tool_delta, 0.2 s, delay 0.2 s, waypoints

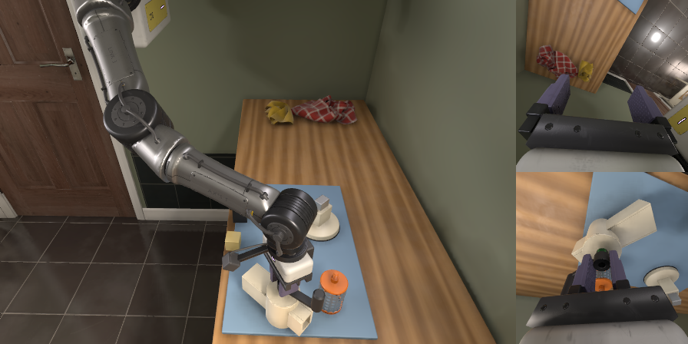R 51 548 364, 0 100 1, -42 0 91, 25. L 103 120 1063, -3 99 -15, -96 -7 -26, 94. Camera 679, 0 61 79, 100 0 0

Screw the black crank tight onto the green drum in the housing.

R501503507500500512475 L500500500
